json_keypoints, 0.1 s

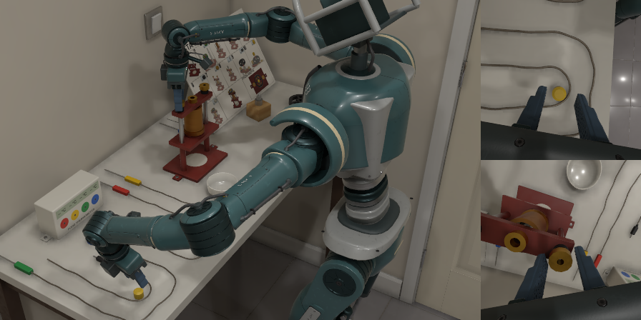R 544 2 1097, 0 0 -100, -51 86 0, 38. L 344 470 914, -6 -34 -94, -99 17 0, 40. Base. Camera -448 1280 2021, 43 -70 -57, -85 -52 0
{"right": {"points": [543.4, 2.3, 1216.5, 558.6, -22.6, 1096.5, 528.9, 27.5, 1096.5]}, "left": {"points": [351.1, 510.0, 1027.0, 314.4, 474.9, 914.3, 373.3, 464.8, 914.1]}, "base": [0.0, 0.0, 0.000]}

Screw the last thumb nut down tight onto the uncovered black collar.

{"right": {"points": [543.5, 2.3, 1216.5, 553.3, -13.5, 1096.5, 534.3, 18.5, 1096.6]}}
